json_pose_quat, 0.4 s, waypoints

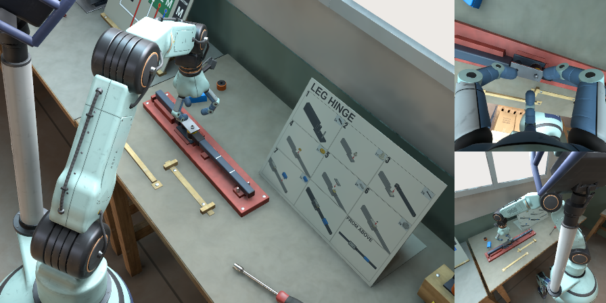R 353 374 935, -1 0 -100, 1 -100 0, 46, tips 0 -31 133, 27 15 133, -26 15 133. Base. Camera 2 -694 1996, 27 62 -74, 92 -39 1
{"arm": {"position": [0.353, 0.374, 0.935], "rotation": [0.001, 1.000, 0.004, -0.004], "gripper": 0.046, "thumb": [0.000, -0.031, 0.133], "index": [0.027, 0.015, 0.133], "middle": [-0.026, 0.015, 0.133]}, "base": [0.000, 0.000, 0.000]}

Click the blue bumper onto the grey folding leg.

{"arm": {"position": [0.409, 0.491, 0.931], "rotation": [0.004, 0.998, -0.069, 0.001], "gripper": 0.048, "thumb": [0.000, -0.032, 0.132], "index": [0.028, 0.016, 0.133], "middle": [-0.027, 0.016, 0.133]}}
